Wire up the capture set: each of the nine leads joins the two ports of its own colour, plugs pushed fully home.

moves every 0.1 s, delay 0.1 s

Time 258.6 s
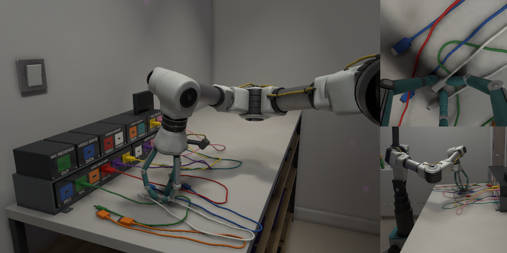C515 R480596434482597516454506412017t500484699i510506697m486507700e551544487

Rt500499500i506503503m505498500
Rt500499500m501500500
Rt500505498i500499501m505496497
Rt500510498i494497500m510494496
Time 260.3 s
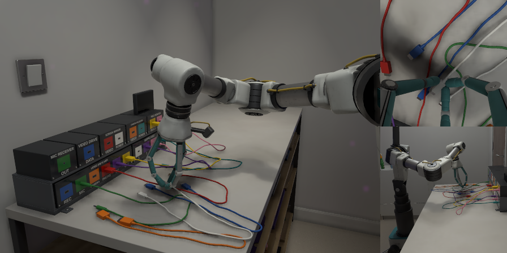C515 R486587439483597520440506420009t500486699i507506697m495507698e555539490

R519500515501516502500e515529501
R511501509e510521499
hold
hold
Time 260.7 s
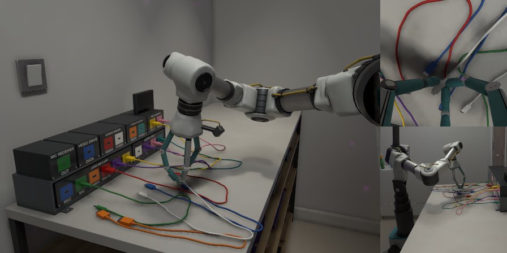C515 R492587445485596523427505432009t500486699i507506697m495507698e558546490

hold
hold
hold
R505500502
R510501506
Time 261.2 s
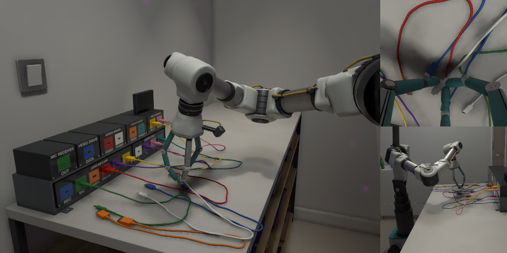C515 R492587445485596523427505432009t500486699i507506697m495507698e558546490

R514505508
R514508508501500500500
R511510506
R507510504
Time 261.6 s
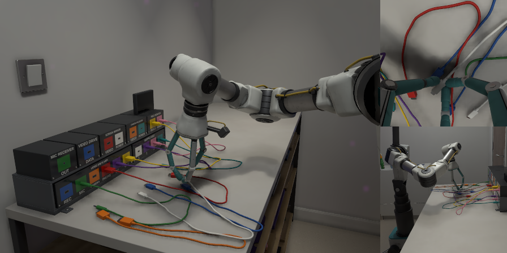C515 R496589447485596524427505432009t500486699i507506697m495507698e564547493

R504508501501501500500
R502507499
R501506499
R500506499
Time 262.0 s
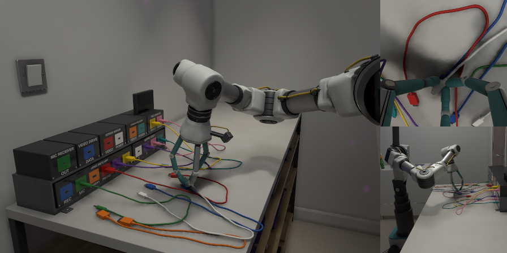C515 R497592448485596525426506433009t500486699i507506697m495507698e565548493

hold
hold
hold
hold
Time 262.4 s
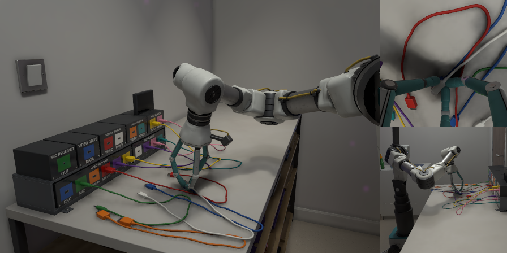C515 R497594449485596525426506433009t500486699i507506697m495507698e565549493

hold
R501500498502500501500e502506499
R502502498503500502500t500505498i499498499m503495498e502511497
R502504497t500504499i500499500m501496499e503512497
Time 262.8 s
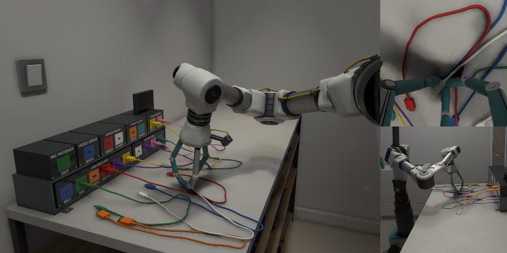C515 R497594449484595526426506433009t500486699i507506697m495507698e565550493

R501504498t500503499i502499500m500497499
R501504499
R500504499501500500500
R500504499i500499500
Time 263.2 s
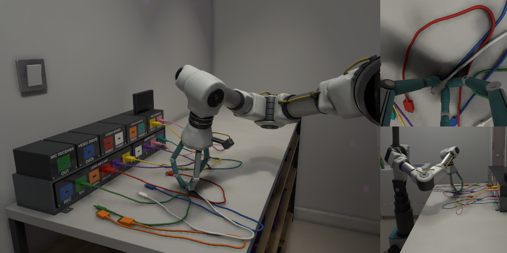C515 R497595448483595527426506433011t500486699i509506697m493507698e565552492

Rt500503500m501497500
Rt500502500m501498500
Ri500501500
Rm500498500
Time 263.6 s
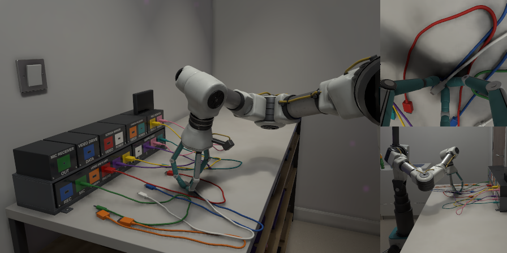C515 R497595448483594528426507433011t500485699i509506697m493507698e565552492

Ri501500500
Rt500508498i498497499m505496498
R500502498t500512496i493494497m510493496
Ri492494497m510492496
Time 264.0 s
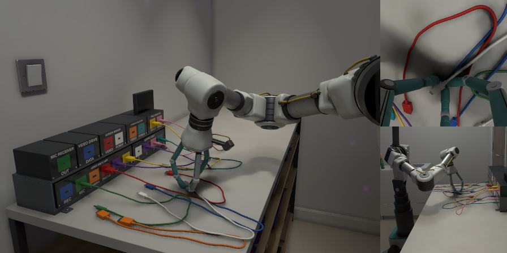C515 R497596448483594528426507433011t500485699i508506697m494508698e565552492

R500501497t500512496
Rm509491496
hold
hold
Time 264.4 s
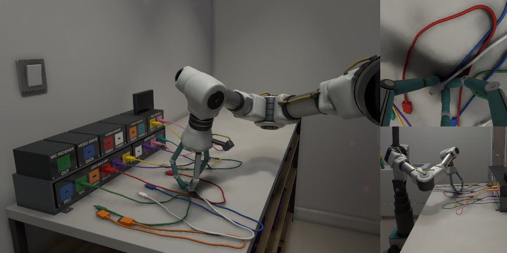C515 R497596448483594528426507433009t500485699i506505697m494507698e565552492

R501500499
Rt500508498i498497499m505493498
R501498499t500503499i504501501m497497500
R501497498t500499501i508503503m492500502
